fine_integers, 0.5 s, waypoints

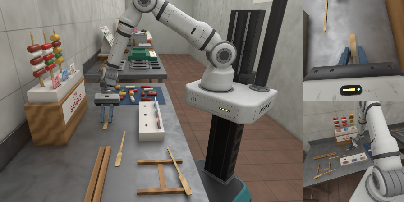R 514 -265 13, 42 48 -77, 76 -65 1, 24. Base. Camera 908 454 451, -63 -67 -39, -73 68 1
51395,-26465,1283,-24660,-11424,-9051,2437,0,0,0

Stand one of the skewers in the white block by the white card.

51372,-26474,2100,-24560,-11556,-8920,16,15,-1,0
